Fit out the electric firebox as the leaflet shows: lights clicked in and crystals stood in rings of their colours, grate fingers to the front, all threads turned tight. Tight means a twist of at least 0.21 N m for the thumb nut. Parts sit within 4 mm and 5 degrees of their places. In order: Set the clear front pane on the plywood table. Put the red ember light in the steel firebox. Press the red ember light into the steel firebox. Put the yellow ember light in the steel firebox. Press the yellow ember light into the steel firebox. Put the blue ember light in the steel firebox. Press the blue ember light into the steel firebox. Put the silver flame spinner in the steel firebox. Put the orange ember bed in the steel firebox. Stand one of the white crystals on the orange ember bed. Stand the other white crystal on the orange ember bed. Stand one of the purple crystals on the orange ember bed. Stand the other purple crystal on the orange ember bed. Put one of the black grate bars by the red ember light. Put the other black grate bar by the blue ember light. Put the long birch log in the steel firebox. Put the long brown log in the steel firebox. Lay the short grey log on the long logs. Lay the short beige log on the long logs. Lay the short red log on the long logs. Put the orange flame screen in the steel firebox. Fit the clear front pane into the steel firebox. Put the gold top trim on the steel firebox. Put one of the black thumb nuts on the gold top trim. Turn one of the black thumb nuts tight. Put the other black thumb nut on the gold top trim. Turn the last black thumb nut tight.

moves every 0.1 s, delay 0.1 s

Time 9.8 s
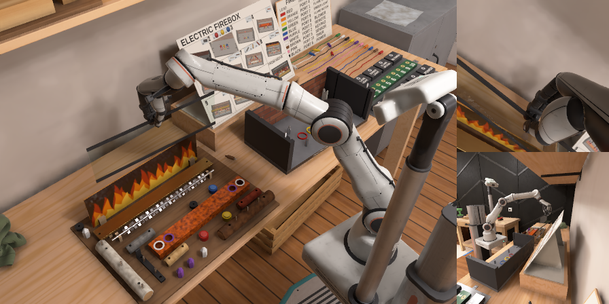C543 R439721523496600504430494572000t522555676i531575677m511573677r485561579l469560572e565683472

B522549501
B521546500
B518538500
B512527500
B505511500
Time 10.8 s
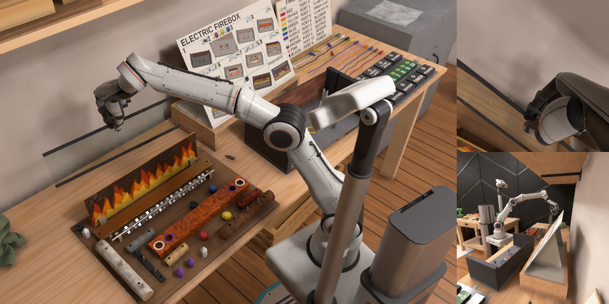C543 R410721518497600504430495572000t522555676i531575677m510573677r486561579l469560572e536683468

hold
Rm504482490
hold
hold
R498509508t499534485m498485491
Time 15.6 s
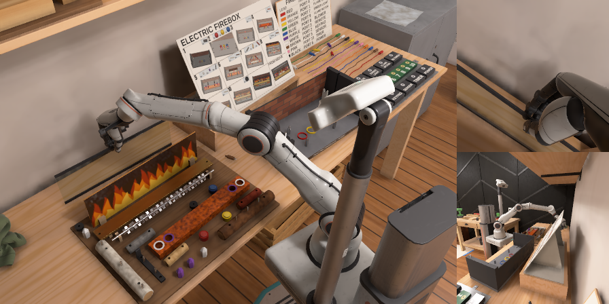C543 R397768543498600503430496571000t522555676i534574677m510573677r486561579l469560572e521700481

hold
hold
R502498500
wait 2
Ri496488495m497483490
hold
R501498499
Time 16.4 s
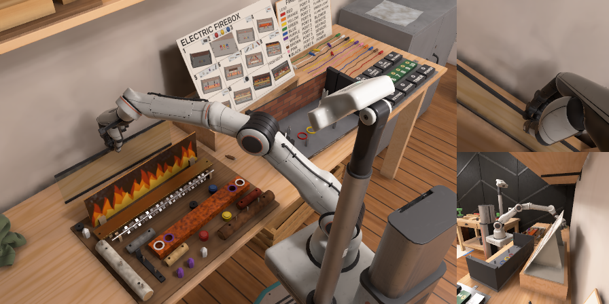C543 R397768543498600502430497571000t522555676i534574677m509573677r486561579l469560572e520700481

R502498499
R502498498501501501500
hold
R502498498501500501500
R503498499
hold
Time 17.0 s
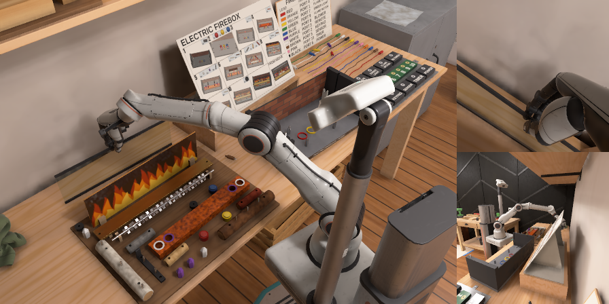C543 R397768543497600504430495572000t521555676i533574677m509573677r486561579l469560572e521699480

hold
R501499500
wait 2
Rt500526490i498490496m499486493
Rt500509497i499497499m500495498
Rt500499500i500501500m500501500
Ri500501500m499501500
Rt499499500i500502500m499502500
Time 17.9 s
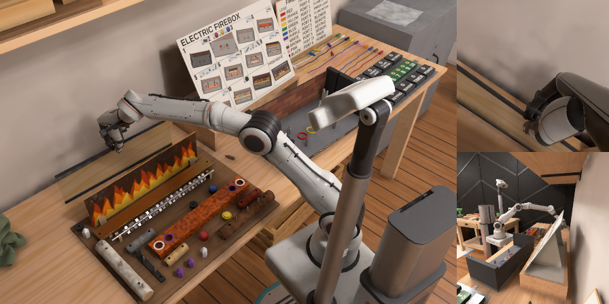C543 R398768543497600504430495572001t522553676i533575677m509574678r486561579l469560572e522699480

Rt500499500i500502500m500502500
Rt500497500i500503500m500503500
hold
Rt500499500i500502500m500504500r500499502l500499502
Rt500501500i500502500m500504500r500496505l501497504
Rr500497509l502496506
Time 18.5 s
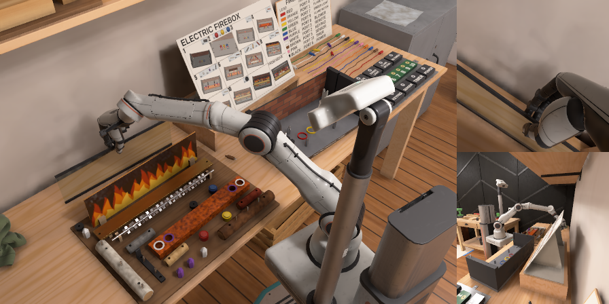C543 R397768543497600504430495572008t521550676i533579677m509579678r486560581l469559574e521699480

Ri500502501r500499505l501499505
Rr500500503l500499504
Rr500500503
Rl500500502
Rr500500503l501500502
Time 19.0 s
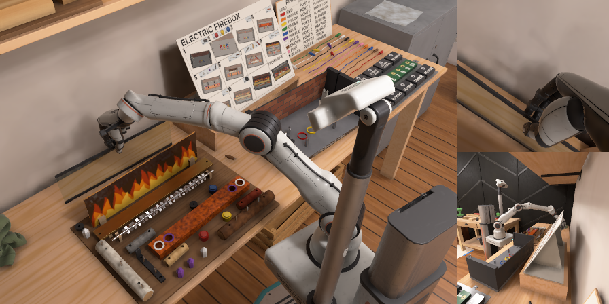C543 R398768543497600504430495572010t522551676i533582678m509582678r486558589l469556580e521699480

Rr500500503l501500502
Rr500500503l501500502
Rr500500503l501500502
Rt500498500i500503500m500503500l500500502
hold
Rl500500501
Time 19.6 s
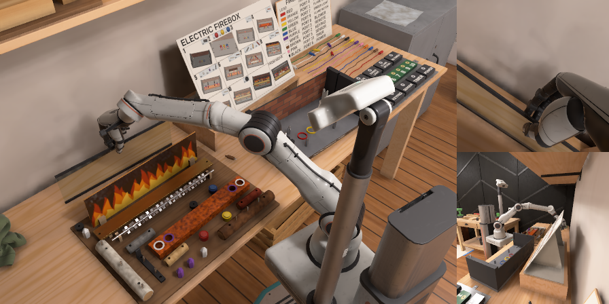C543 R398768543497600504430495572012t521550676i533583678m509583678r486558594l470556584e521699480

hold
hold
hold
Rt500495500i500505500m500505500
hold
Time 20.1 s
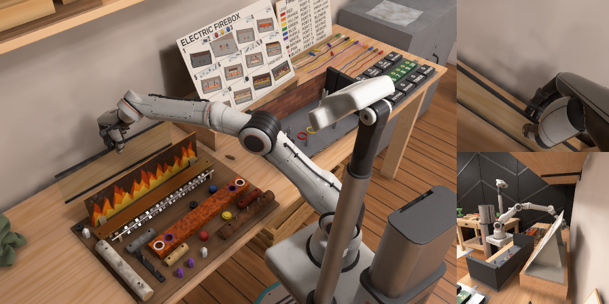C543 R398768543497600504430495572015t521549676i533585678m509585678r486558594l469556585e521699480

hold
Rt500498500
hold
hold
hold
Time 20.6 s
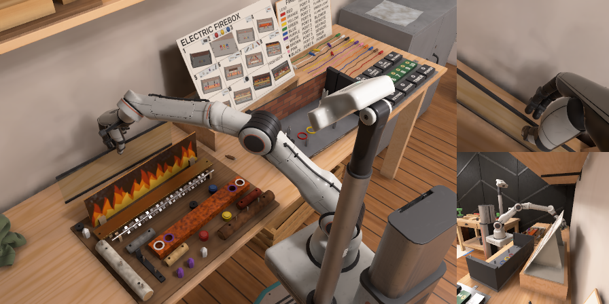C543 R398768543497600504430495572025t521544676i533589678m509589678r486558594l469556585e521699480

hold
R502492499
R502484499
R501475499
R502472498500501500500
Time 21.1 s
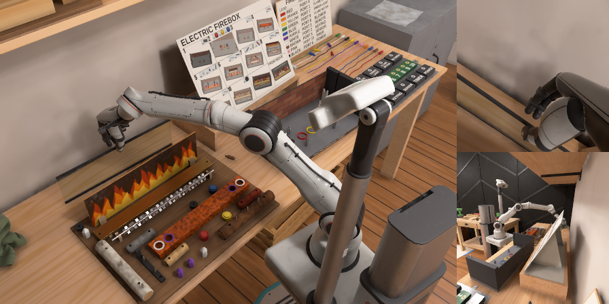C543 R398764543497600504430495572025t521544676i533589678m509589678r486558594l469556585e522698480

R508471493500506500500
R515473486500512500500
R519478482500515500500
R520482480500515499500
R518486483500514499500
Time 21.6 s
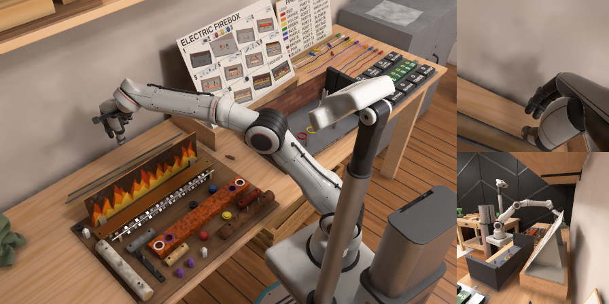C543 R404751537496600504445495583025t521544676i533589678m509589678r486558594l469556585e525693475

R514489486500511499500
R509494493500506498500
R504498497
hold
hold
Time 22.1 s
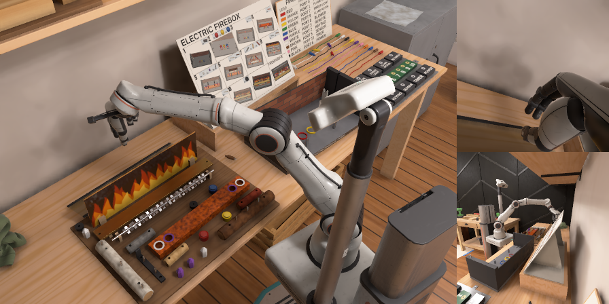C543 R408747532498600505456495590025t521544676i533589678m509589678r486558594l469556585e528690471

hold
Rt500494502i500509502m499495497
Rt499476504i497528504m498479479
Rt500456502i493545501m499474455
Rt501452498i494545497m501480441
Rt501464495i492531494m502494457
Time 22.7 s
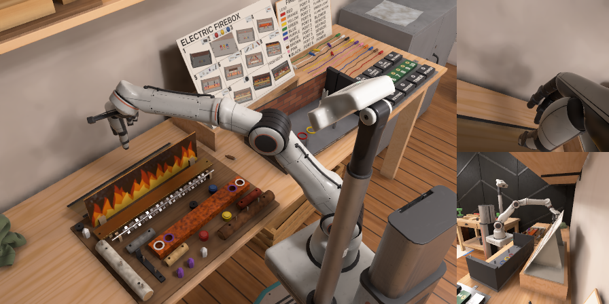C543 R408747532499600505456495590051t520520681i531617682m507568655r486558594l469556585e527690471

Ri494514496m501499479
Rm500499492
Rm500500493
R502497499t500506501i499498500
R506486495500501500500t500512501i499492501
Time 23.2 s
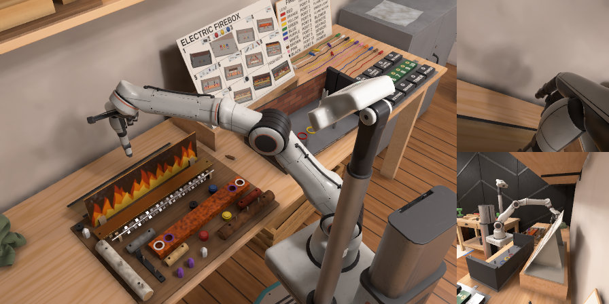C543 R408747532499600505456495590099t521485675i522648676m509561608r486558594l469556585e527690471

R513477488500503500500t500516501i500487501
R524481477500507500500t500513500i500485501
R534496468499510500500t500512500i500486500
R537508465499510500500t500513500i500487500
R538513465499510499500t500514500i500487500
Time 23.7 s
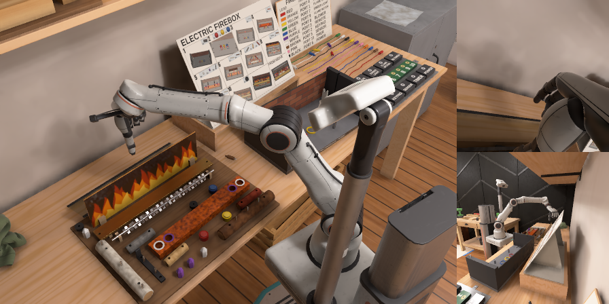C543 R417741523498600504465495594070t522504677i521629678m509562605r486558594l469556585e536683466

R538517464499511498500t500512500i500487500
R537518465499511498500t500510500i500487500
R537519466499510498500t500509500i500488500
R537519466498510498500t500509500i500488500
R537520465498511498500t500509500i500490500
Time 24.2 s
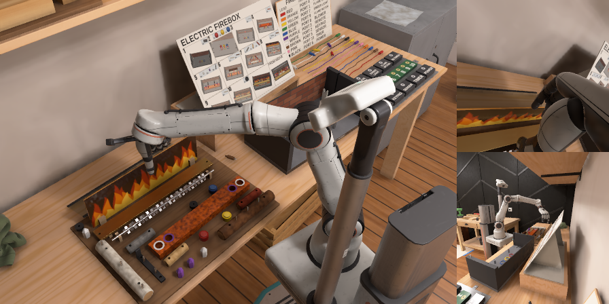C543 R437750504498600504484496599042t522522677i521609678m509562605r486558594l469556585e551674458

R536519465499511498500t500509500i500496500
R537519465498510498500t500503500i500496500
R537519466498510498500t500504500
R537521466498510498500t500503499i500495499r500500499l501500499
R536522466498510499500t501514497i501486497m500500497r500500496l501500497
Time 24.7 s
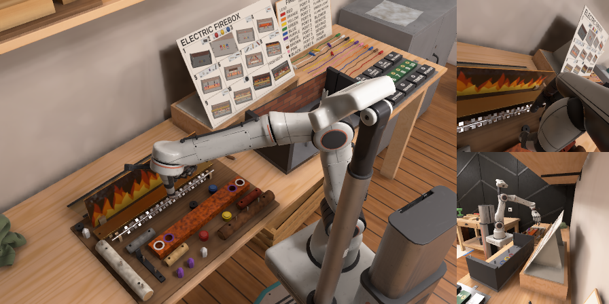C543 R457760486499600502504498600027t521532677i522599678m509562605r486558594l469556585e562671454

R535524467499510499500t500502500i500498500m500500501r500499500l501500500
R534527469499510498500t501509499i501492499m500500498r500500498l500500498
R529530473498509498500t499493502i499508502m500500502r500500502l500500502
R523531479498507499500
R515530487t499493501
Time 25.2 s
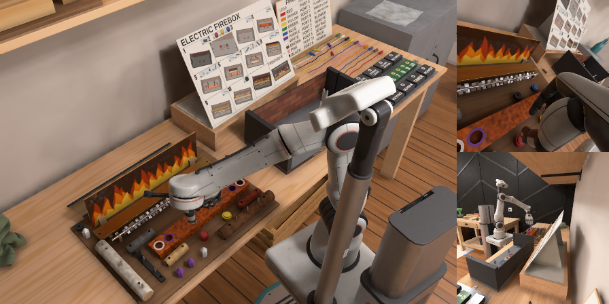C543 R475774469499600501522499598014t522541676i523592677m509561604r486557592l470556583e567670451

R508525494499502499500
R503514498
hold
R501500500
hold
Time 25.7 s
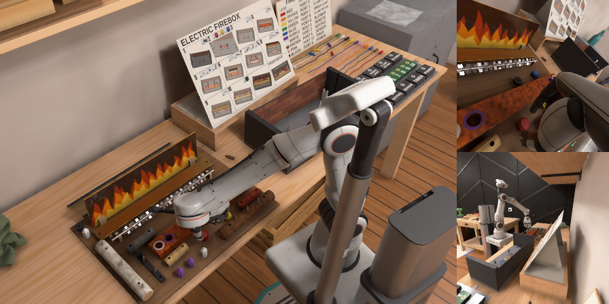C543 R479785465500600501526499597024t521534677i522598678m509562605r486557594l470556585e564670450

R501501501t500501500i499499500
R501506502499500500500t500505499i500495499m500500499r500500499l500500499
R501512502498499500500t500502500i500498500m500501500r499500500l501500500
R501513502r499500500
R501511501m500500501r500500501
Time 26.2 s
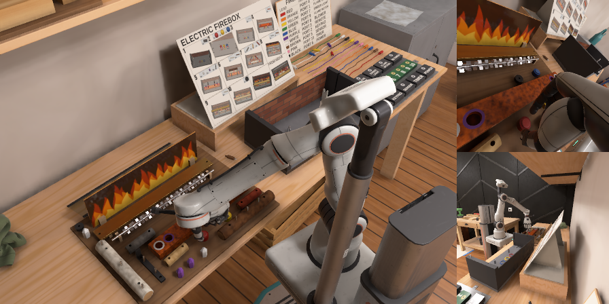C543 R479788465500600499525501597020t521537676i522596678m509562605r486557593l470556584e563671450

R501510500
R501509500
hold
hold
hold
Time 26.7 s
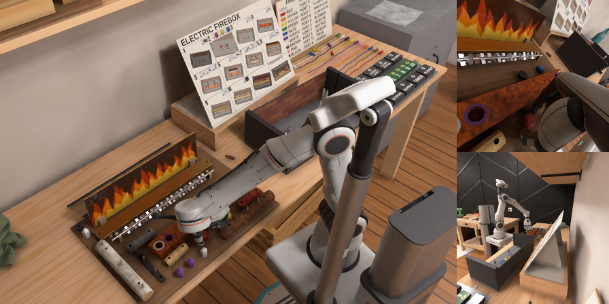C543 R479793465500600499525501597022t521536677i522597678m509562606r486557594l470555585e560671450

hold
R500500501
hold
R500500501
hold
hold
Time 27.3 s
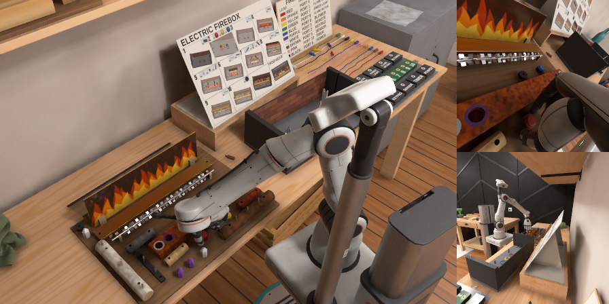C543 R479793465500600499525501597022t521536677i522597678m509562606r486557594l470555585e560671450

Rt500503500i499496500
Rt501505500i500494500
Rt500505500i500494500
Rt500504500i501493500
Rt500499500i500498500
Rt500504499i500494498m500500499r500500499l500500499
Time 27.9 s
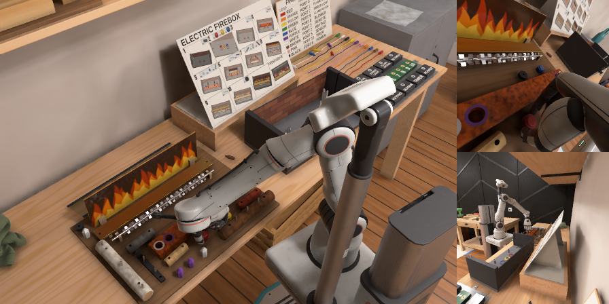C543 R479793465500600499525501597014t521541677i522591679m509562605r486557594l470555585e560671450

Rt501509498i501491497m500500496r500500496l500500497
Rt501512497i501489497m500499495l501500496
R501498501t501512497m500500495r500500496l501501496
R501493501t501512497m500500495r500500496l501501496
R501486500i502489497m500500495r500500496l501501496
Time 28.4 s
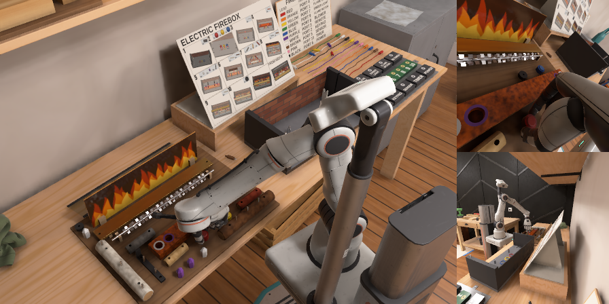C543 R479793465500600499525501597013t522541676i522589678m509562600r486557589l470556580e560671450

R501478501m500500496r500501496l500501497
R502471502m500500496r500501496l500501497
R505462506m500500496r500501496l500501497
R509454511m500500496r499501496l500501497
R515455518500501500500m500501496r499501497l500501497
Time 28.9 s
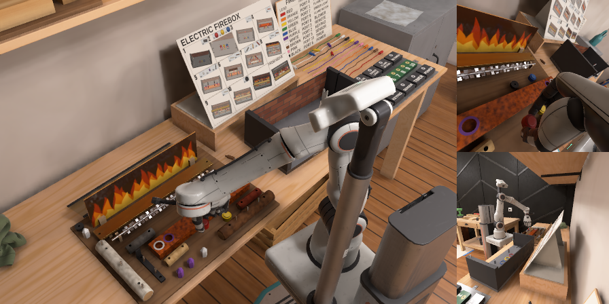C543 R480777467500600499525501597013t522541676i522589678m510562593r486558583l470558575e568669451

R519459525
R524465532m500502498r500502498l500501499
R528474536
R532481540501501499500
R532487541501502499500
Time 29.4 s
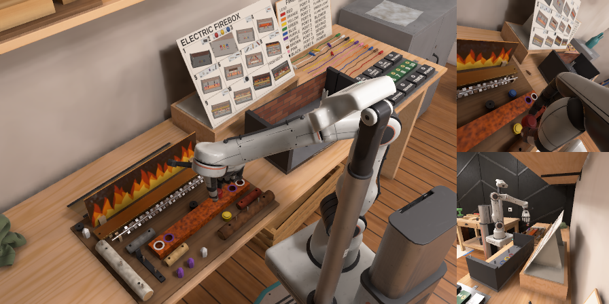C543 R492758483499600498525502597014t522542676i522589678m510564589r486560580l469559573e588668455

R533491543
R534492543
R534493543502501499500
R534493543
R534493543502502499500
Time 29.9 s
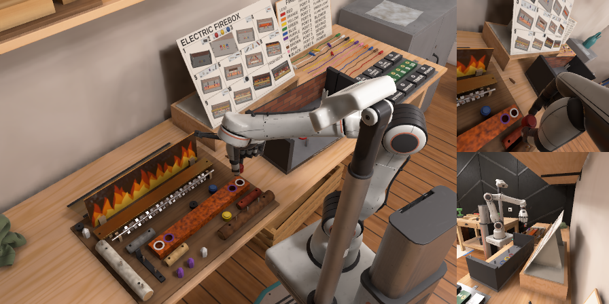C543 R510753506499600497527503596014t522542676i522589678m510564589r486560580l469559572e604670450

R534492542
R534492542
R534492543502501499500
R533493543
R533493542502501499500
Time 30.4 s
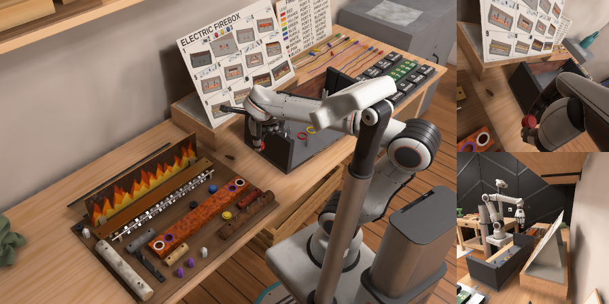C543 R528749529500600497528503596014t522542676i522589678m510564589r486560580l469559572e607673439

R533492543502502499500
R534492543
R534492543
R534492543
R533493542502501499500
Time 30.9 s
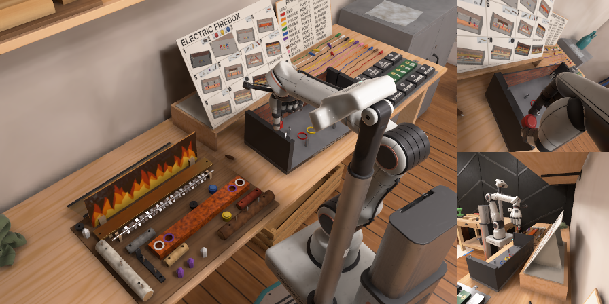C543 R545745552500600497530503595014t522542676i522589678m510564589r486560580l469559572e598671435

R533493543503502499500
R534494544
R534498543502501499500
R533507542
R531516539502502499500
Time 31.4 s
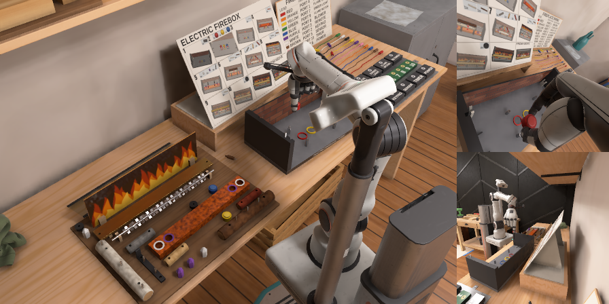C543 R563743575500600497531503595014t522542676i522589678m510564589r486560580l469559572e587669444

R526529533
R520540525
R514548516
R508551508
R503550503
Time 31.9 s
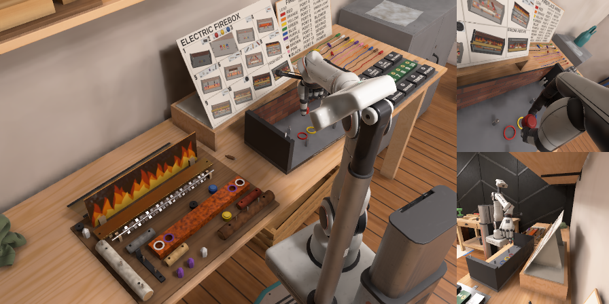C543 R574762589500600497532503595014t522542676i522589678m510564589r486560580l469559572e583668459

R501548500
R500539499
R500529499
R500525499
R500521499t502511498i501489497r499501499
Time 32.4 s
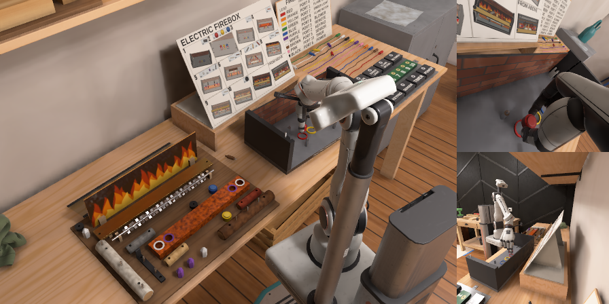C543 R574783590501600498532501595014t522542676i522589678m510564589r486560580l469559572e582669468

R500513499
hold
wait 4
R500500499
hold
hold
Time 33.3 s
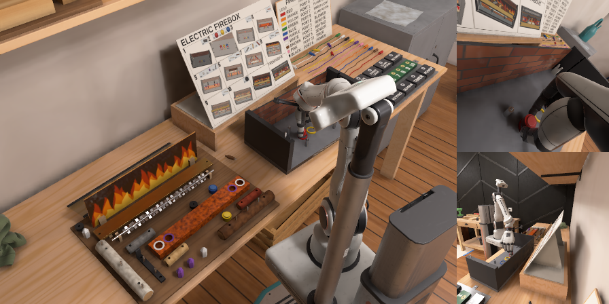C543 R574788590501600499532501595014t522541677i522589678m510564589r485561579l469559572e581669471

hold
R501499499
R501500498
R502501497501500501500
R502501497
R502501497501500501500
R501502499
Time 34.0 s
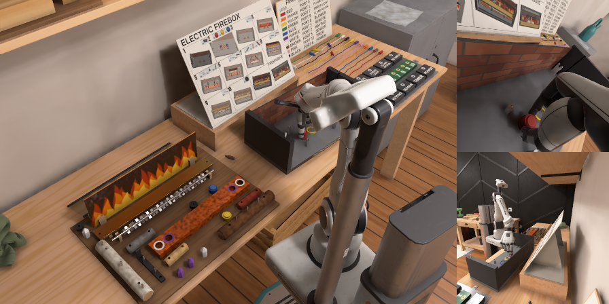C543 R574789589500600500532501595014t522541677i522589678m510564589r485561579l469559572e581669470

R500503499
R500503499
R500503499
hold
Rt500511497
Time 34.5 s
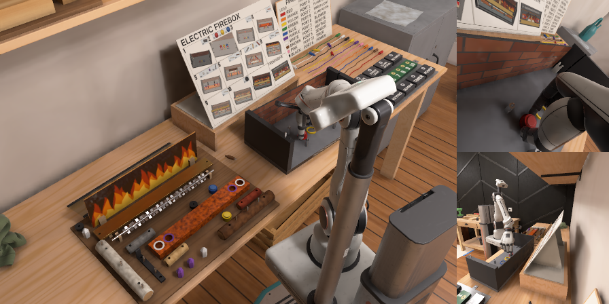C543 R574790588499600500532500595014t522542677i522589678m510564589r485561579l469559572e581669470

hold
hold
Rt500506499i501494499
Rt501500500i500499500
Rt500499500i500501500
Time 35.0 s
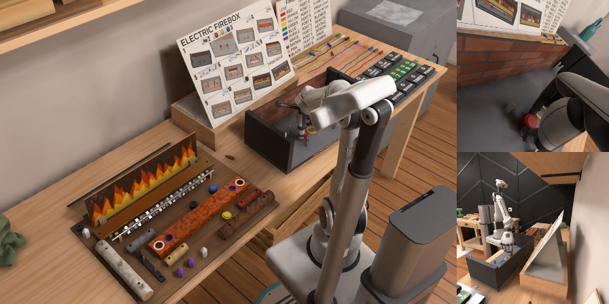C543 R574790588499600500532500595014t522542676i522590678m510564589r485561579l469559572e581669470

Rt500498500i500501500
Rt500498500i500502500
Rt500497500i500503500
Rt500495500i500507500m500498504r500500504l501498503
Rt500497500i500507499m500497506r500498505l500498504
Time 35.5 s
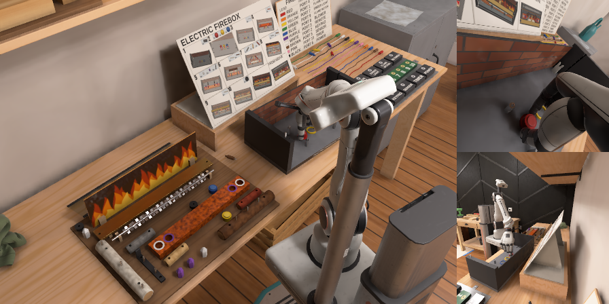C543 R574791588499600500532500595019t522538677i522592678m510564589r485561579l469559572e581669470

Rm499498511r500497510l501497508
Ri500501500m499499510l500499505
R500495500i500499500m499501509r500500505
R500487500m500500503r500500503l501500502
R499484496m500501503r500500503l501500502
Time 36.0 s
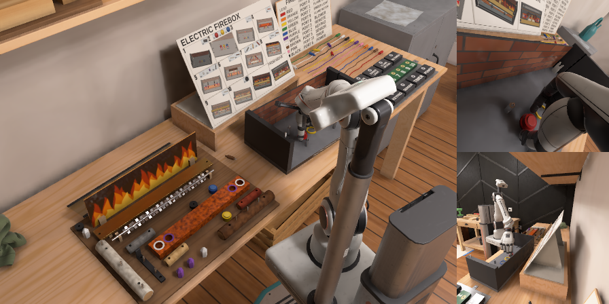C543 R574790588499600500532500595024t522535677i522599678m509561602r485558590l469557580e581669470

R497487489t499500500l501500502
R496493484r500499502l500500502
R496496483
R496500486499500500500l501499502
R498503493
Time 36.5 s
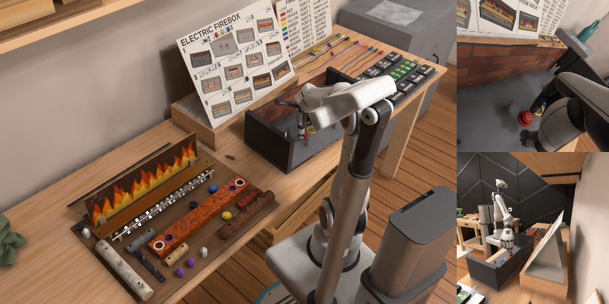C543 R573785583499600500532500595024t521535677i522598678m509562605r486557593l469556583e582668462

R500505498
R501505500
R500507499
R500509499i499500501
R500510498
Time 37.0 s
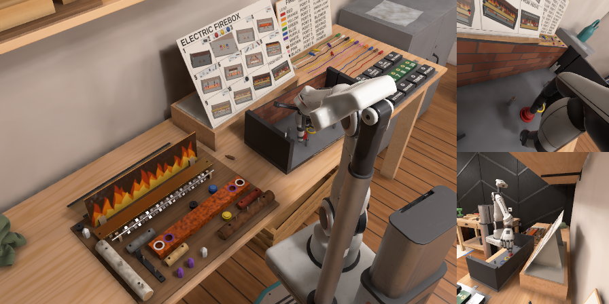C543 R572786581499600501532500595023t521535677i522597677m509562605r486557594l470555584e582668461

R501512498
R501513497
hold
R500509497i499503501
R500502497
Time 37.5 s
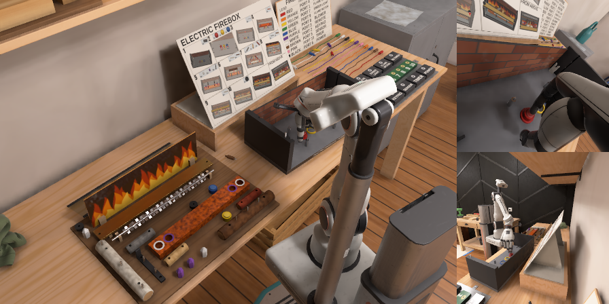C543 R572786582500600503532498595022t521535677i521596677m509562605r486557594l470555584e582668461

R500498498i499503501
hold
hold
Ri500499500
hold
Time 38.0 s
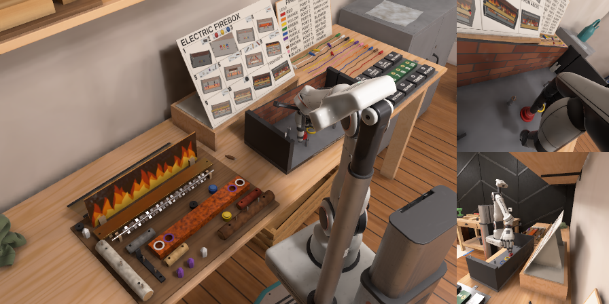C543 R572785581499600500532500595024t521535677i521599679m509562605r486557594l470555584e582668461

R501492499t500499500
R501477499
R500461500i500500499
R499451500
R497448497
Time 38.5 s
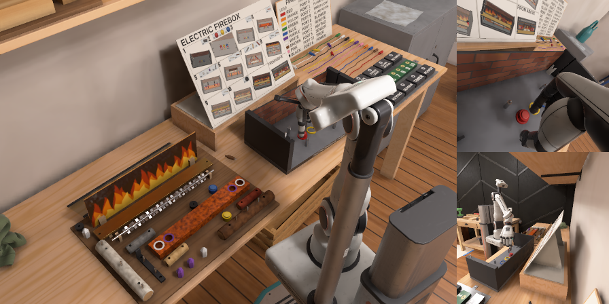C543 R573776581499600500533500595024t521534677i521598678m509562605r486557594l470555584e583668456

R494447492
R488452485
R481458477499501500500
R475467469
R471478463499501500500
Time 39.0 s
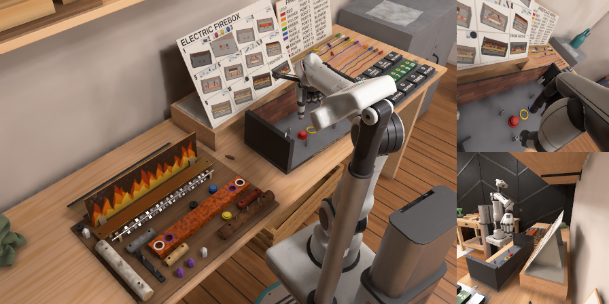C543 R568750575500600500533500594025t521534677i521598678m509562605r486557594l470555584e587669443

R468490460499501500500
R467499459
R467504458498501500500
R466505458
R467506459498501501500
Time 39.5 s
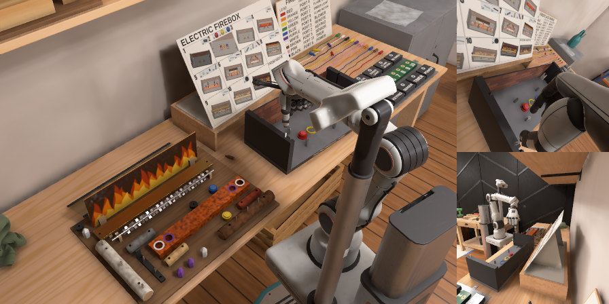C543 R551745553500600501536499593025t521534677i521598678m509562605r486557594l470555584e598672432

R467506459
R467506458
R467507458497501500500
R467506459
R467506460498501501500
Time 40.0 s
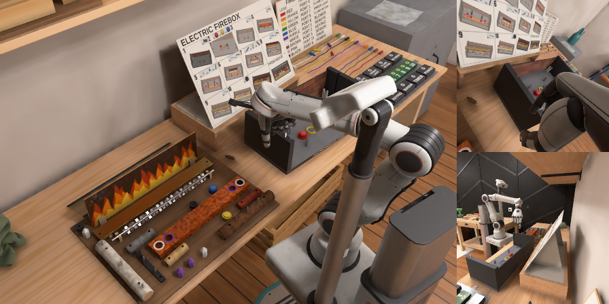C543 R533748530500600502538498592025t521534677i521598678m509562605r486557594l470555584e609673437

R466506458498501501500
R467506459
R467508459497501500500
R467510459
R468515461
